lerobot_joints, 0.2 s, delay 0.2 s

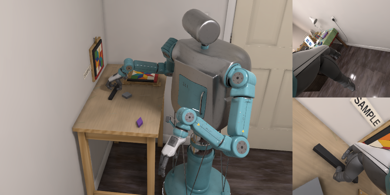R joints -28 25 52 113 30 -67 22, 235 -613 21, 0 0 -100, 64 -77 0, 17, tips 17 24 106, 17 70 107, 6 43 74. L joints 37 26 -23 119 12 -107 44, 507 242 148, 0 0 -100, -95 -31 0, 96, tips 15 12 123, 21 -106 124, 4 -106 125. Torso joints 305. Base. Camera 1147 914 1052, -52 -67 -53, -79 62 0
{"right_j1.pos": -28.3, "right_j2.pos": 24.9, "right_j3.pos": 51.7, "right_j4.pos": 113.2, "right_j5.pos": 30.1, "right_j6.pos": -67.2, "right_j7.pos": 22.0, "right_grip.pos": 18, "right_thumb_x.pos": 16.8, "right_thumb_y.pos": 24.3, "right_thumb_z.pos": 106.0, "right_index_x.pos": 17.1, "right_index_y.pos": 69.8, "right_index_z.pos": 107.4, "right_middle_x.pos": 6.1, "right_middle_y.pos": 43.1, "right_middle_z.pos": 73.9, "left_j1.pos": 37.2, "left_j2.pos": 26.2, "left_j3.pos": -23.1, "left_j4.pos": 119.2, "left_j5.pos": 12.5, "left_j6.pos": -107.3, "left_j7.pos": 44.2, "left_grip.pos": 100, "left_thumb_x.pos": 15.2, "left_thumb_y.pos": 12.0, "left_thumb_z.pos": 123.1, "left_index_x.pos": 21.2, "left_index_y.pos": -105.6, "left_index_z.pos": 124.2, "left_middle_x.pos": 4.1, "left_middle_y.pos": -106.2, "left_middle_z.pos": 125.3, "t1.pos": 305.5, "forward.pos": 0.0, "left.pos": 0.0, "turn_left.pos": 0.0}

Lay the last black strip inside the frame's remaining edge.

{"right_j1.pos": -27.8, "right_j2.pos": 24.2, "right_j3.pos": 50.6, "right_j4.pos": 111.7, "right_j5.pos": 29.0, "right_j6.pos": -65.4, "right_j7.pos": 21.7, "right_grip.pos": 6, "right_thumb_x.pos": 17.8, "right_thumb_y.pos": 33.0, "right_thumb_z.pos": 106.6, "right_index_x.pos": 18.1, "right_index_y.pos": 62.3, "right_index_z.pos": 108.3, "right_middle_x.pos": 6.1, "right_middle_y.pos": 43.1, "right_middle_z.pos": 74.0, "left_j1.pos": 37.2, "left_j2.pos": 26.2, "left_j3.pos": -23.1, "left_j4.pos": 119.1, "left_j5.pos": 12.5, "left_j6.pos": -107.3, "left_j7.pos": 44.2, "left_grip.pos": 100, "left_thumb_x.pos": 15.2, "left_thumb_y.pos": 12.0, "left_thumb_z.pos": 123.1, "left_index_x.pos": 21.2, "left_index_y.pos": -105.6, "left_index_z.pos": 124.3, "left_middle_x.pos": 4.1, "left_middle_y.pos": -106.2, "left_middle_z.pos": 125.3, "t1.pos": 305.5, "forward.pos": -0.1, "left.pos": -0.1, "turn_left.pos": 0.0}
